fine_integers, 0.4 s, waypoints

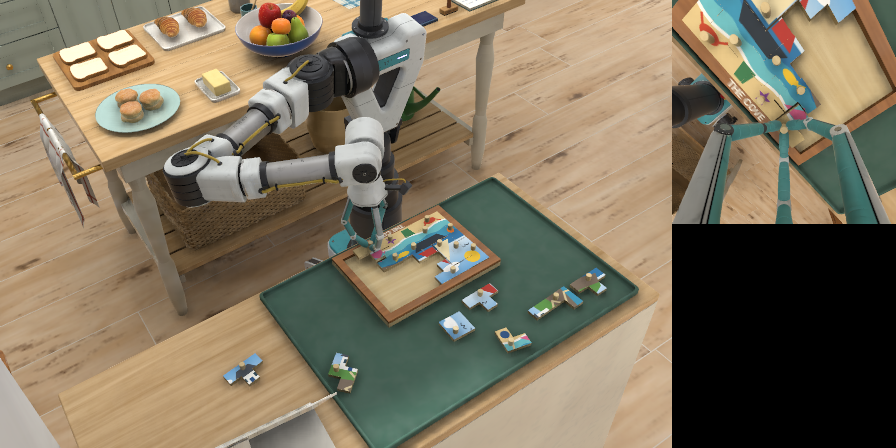R 364 -257 50, 0 0 -100, 36 -93 0, 7, tips 0 -10 198, 9 5 198, -8 5 198. Base. Camera 1322 -860 1193, -64 35 -69, 53 84 -7
36417,-25680,4958,-30852,-5789,19,674,0,-1040,19783,873,503,19809,-758,452,19778,0,0,0

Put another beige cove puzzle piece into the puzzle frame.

36257,-25561,4208,-30813,-5998,24,0,0,-121,19435,-236,-190,19405,635,-448,19083,-3,-57,1
